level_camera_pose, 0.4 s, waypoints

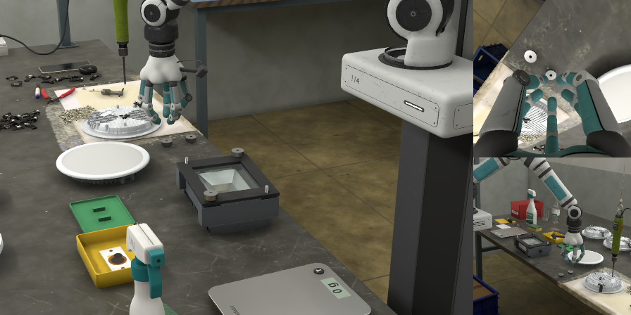R -169 637 1747, 1 100 0, -96 1 -27, 34, tips 0 -25 146, 24 -8 146, 15 20 146, -15 20 146, -24 -8 146. Camera 716, 0 39 92, 100 0 0
R458659687501600500404501473034t500500500i500500500m500500500r500500500l500500500

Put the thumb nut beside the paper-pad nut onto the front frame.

R458675687500600500407500464034i500501500l501500500
